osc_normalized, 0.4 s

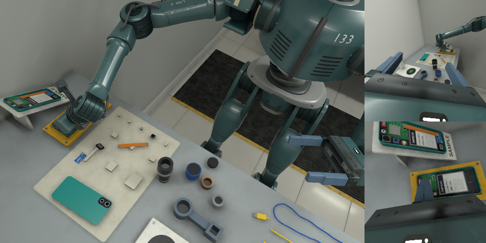R 539 -527 47, 3 -65 -76, -100 -4 0, 0. L 402 103 277, 49 -87 -7, -83 -44 -36, 110. Base. Camera 808 -13 773, -54 -24 -81, -53 84 11

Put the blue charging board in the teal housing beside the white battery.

[0.066, 0.113, 0.037, -0.012, -0.012, 0.411, 0.51, 0.000, 0.000, 0.000, 0.000, 0.000, 0.000, -1.00, 0.000, 0.000, 0.000]
